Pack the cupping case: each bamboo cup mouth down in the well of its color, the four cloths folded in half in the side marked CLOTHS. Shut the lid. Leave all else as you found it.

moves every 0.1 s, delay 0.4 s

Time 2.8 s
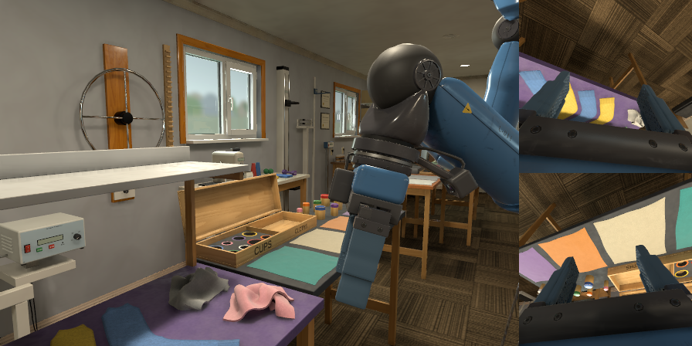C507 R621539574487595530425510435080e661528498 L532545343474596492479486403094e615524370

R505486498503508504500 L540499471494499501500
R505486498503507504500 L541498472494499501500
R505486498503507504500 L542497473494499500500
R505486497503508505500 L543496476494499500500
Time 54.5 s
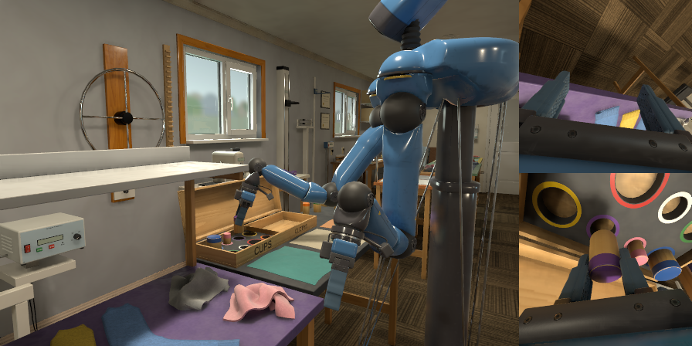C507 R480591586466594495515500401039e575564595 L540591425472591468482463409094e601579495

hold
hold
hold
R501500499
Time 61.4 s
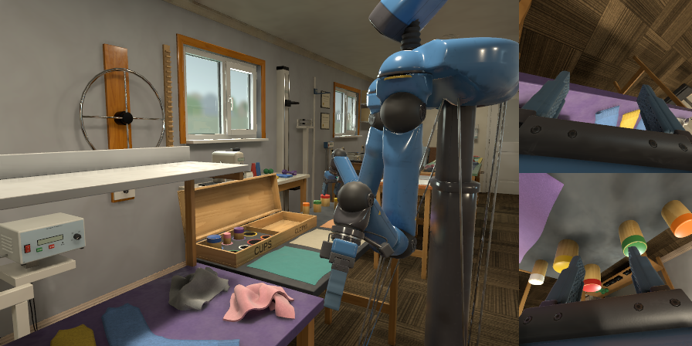C507 R601586728489592538404499474061e620571637 L540591425472591468482463409094e601579495

R515513518498506499500
R512518511497504499500
R508520506497502499500
R504519503
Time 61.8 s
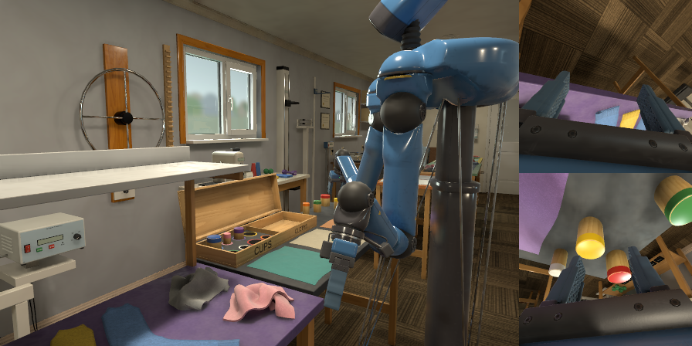C507 R611588742494592538401500485061e621567646 L540591425472591468482463409094e601579495

R501516501500501500500
R500515500
R499513499
R500510499
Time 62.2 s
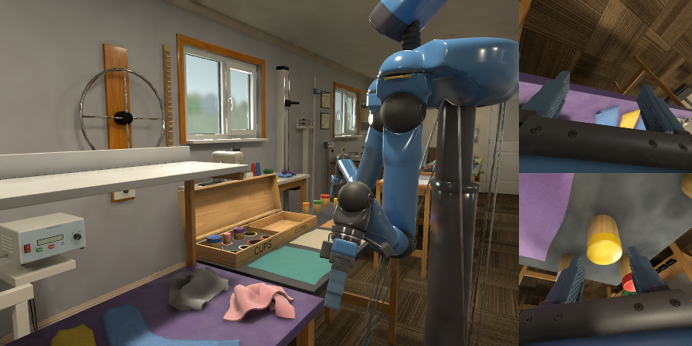C507 R615597746497594534400500490061e622564650 L540591425472591468482463409094e601579495

R500506500
R500502500
hold
hold
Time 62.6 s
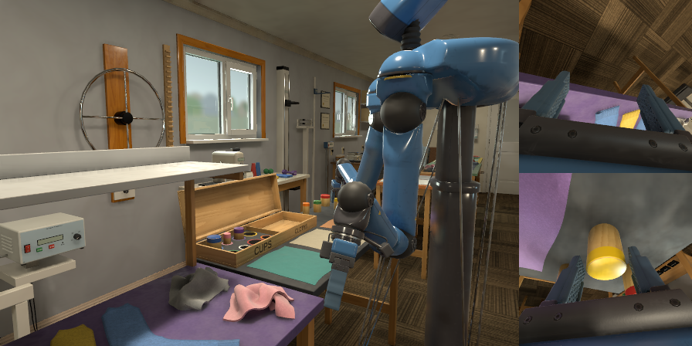C507 R615602746497594534400500491061e623565649 L540591425472591468482463409094e601579495

hold
R500500500500500500492
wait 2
R500499500
hold
R500499500500500500492
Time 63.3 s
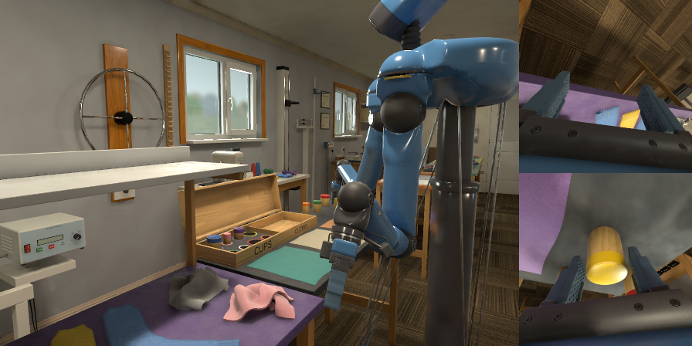C507 R615603746497594534400500491061e623565648 L540591425472591468482463409094e601579495

hold
R500500500500500500492
hold
hold
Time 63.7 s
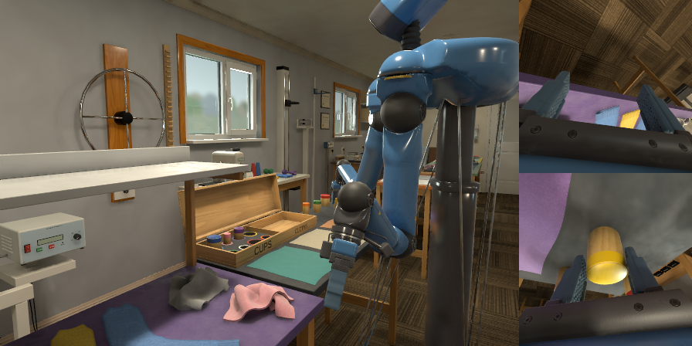C507 R615603746497594534400500491047e623565648 L540591425472591468482463409094e601579495

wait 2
R500495500
R500490500
R500483500
R500477500501500500500
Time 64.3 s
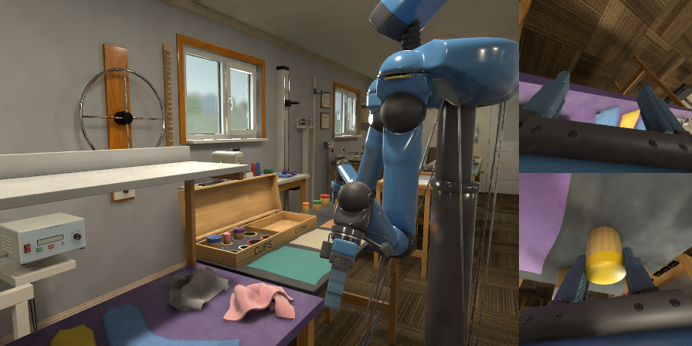C507 R615603746497594534400500491047e623565648 L540591425472591468482463409094e601579495

R499474500502500500500
R497474499502499500500
R489473494503496501500
R479474487504494501500
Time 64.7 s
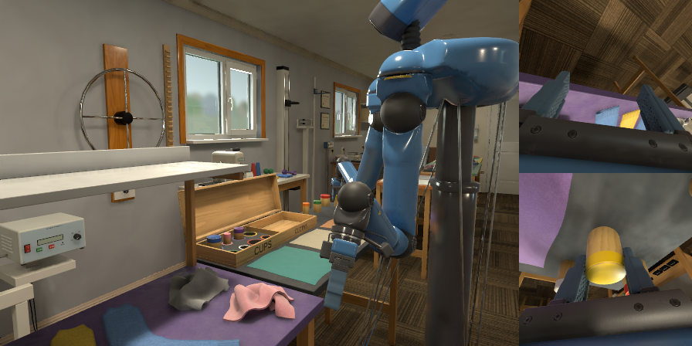C507 R615597746497594534400500491047e622565649 L540591425472591468482463409094e601579495

R472482477503492500500
R469491469502490500500
R469496465501489501500
R469497463501489501500
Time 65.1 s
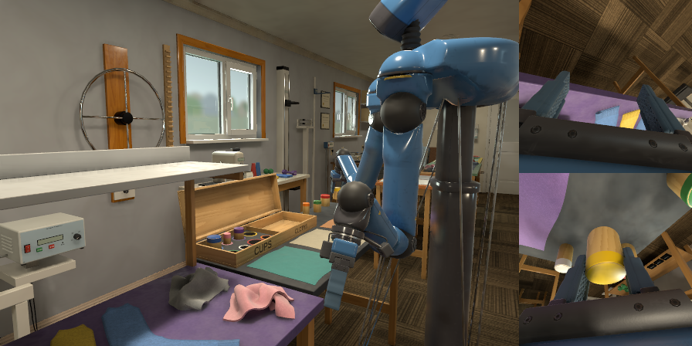C507 R612586744495592538401500487047e622564650 L540591425472591468482463409094e601579495

R469498463501489500500
R470499462500489500500
R470499462500489501500
R469499462500489501500
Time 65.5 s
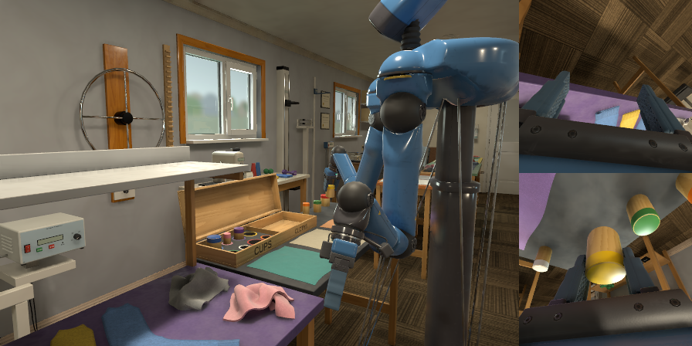C507 R598581731489591540404500473047e618569641 L540591425472591468482463409094e601579495

R469500462501489501500
R470500462501489501500
R470500462500489501500
R470500462500489501500
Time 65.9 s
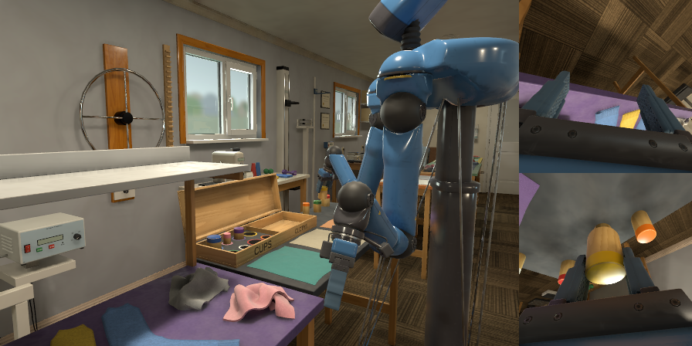C507 R585581714482590539410500457047e616574630 L540591425472591468482463409094e601579495

R470501462500488501500
R470501462501488501500
R470501462501489501500
R471501462500489501500
